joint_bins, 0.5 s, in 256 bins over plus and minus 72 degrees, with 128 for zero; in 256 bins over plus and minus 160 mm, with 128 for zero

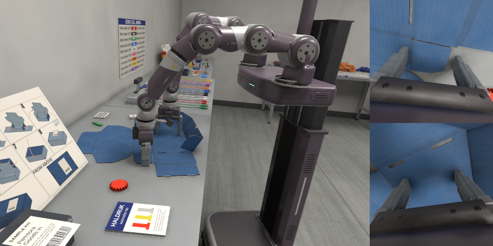R joints -17 68 7 88 0 16 -63, 459 -63 15, 0 0 -100, -99 16 0, 90. L joints -2 80 1 65 5 33 1, 560 162 15, 1 -5 -100, -6 100 -5, 90. Torso joints 800. Base. Camera 546 1007 478, -14 -92 -36, -99 12 6

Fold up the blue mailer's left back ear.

128 128 128 128 128 128 128 244 125 128 128 127 128 129 131 244 128 128 128 128
